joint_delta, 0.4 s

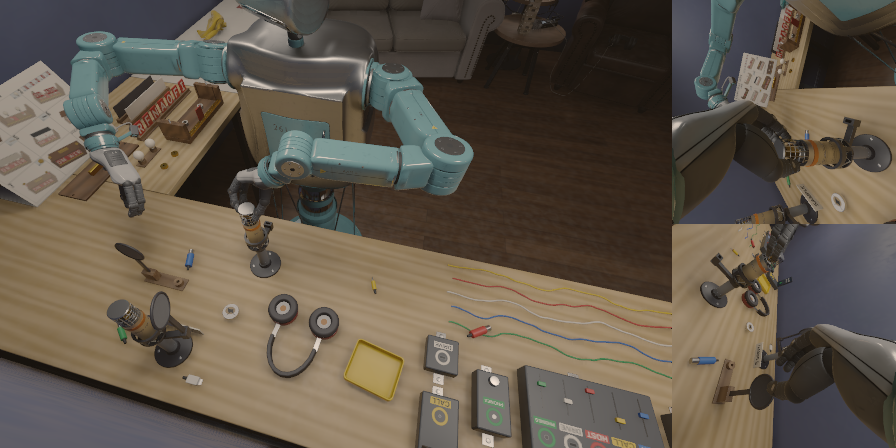R joints 117 81 -106 120 96 -41 -32, 489 -292 233, 40 -5 -92, 44 89 14, 27, tips 15 26 124, 21 68 125, 4 68 125. L joints 101 33 -85 112 100 -51 -45, 434 -11 244, 38 -19 -91, 41 91 -2, 30, tips 12 -23 124, 20 -68 124, 3 -69 124. Torso joints 284. Base. Camera 834 302 823, -58 -15 -80, -26 97 0

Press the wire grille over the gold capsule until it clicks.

R502500501500501498500501t500500500i500500500m500500500 L504494504493510484499485t510450474i500533485m502517493 B500500500
